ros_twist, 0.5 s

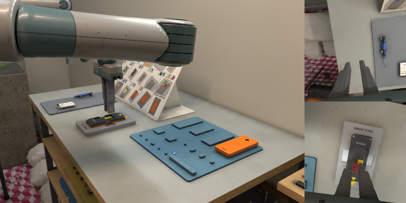R 516 -235 64, 0 0 -100, 41 91 0, 15. L 733 172 157, 0 -1 -100, -42 -91 1, 23. Base. Camera -183 -811 402, 82 47 -33, 50 -87 0

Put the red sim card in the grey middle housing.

right_twist: {linear: {x: -0.001, y: 0.002, z: -0.021}, angular: {x: -0.01, y: 0.01, z: -0.02}}
right_gripper: {position: 0.014}
left_twist: {linear: {x: 0.000, y: 0.000, z: 0.000}, angular: {x: 0.00, y: 0.00, z: 0.00}}
left_gripper: {position: 0.023}
cmd_vel: {linear: {x: 0.000, y: 0.000}, angular: {z: 0.000}}
